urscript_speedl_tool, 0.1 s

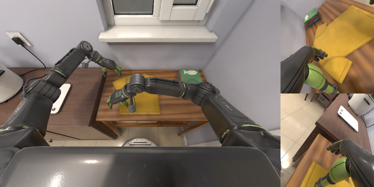R -115 509 233, 0 100 1, -100 0 0, 93, tips 15 -6 125, 21 101 126, 4 103 126, -12 103 122, -28 102 104. L -195 503 468, 0 100 0, -100 0 -1, 93, tips 15 5 125, 21 -101 126, 4 -103 126, -12 -103 122, -28 -102 104. Base. Head 0 57. Camera 595, 0 84 54, 100 0 0

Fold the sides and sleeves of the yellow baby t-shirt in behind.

speedl(in_tool([0.001, 0.002, 0.051, 0.00, 0.00, 0.00]), a=5) # right
rq_move(33) # right
set_thumb([0.001, 0.047, -0.008]) # right
set_index([0.000, -0.044, -0.005]) # right
set_middle([0.000, -0.037, -0.002]) # right
set_ring([0.000, -0.045, 0.000]) # right
set_little([0.005, -0.039, 0.018]) # right
speedl(in_tool([0.004, 0.005, 0.056, 0.00, 0.00, 0.00]), a=5) # left
rq_move(33) # left
set_thumb([0.001, -0.047, -0.008]) # left
set_index([0.000, 0.044, -0.005]) # left
set_middle([0.000, 0.037, -0.003]) # left
set_ring([0.000, 0.045, 0.000]) # left
set_little([0.005, 0.039, 0.018]) # left
set_base([0.000, 0.000, 0.00])
set_head([0.00, 0.00])
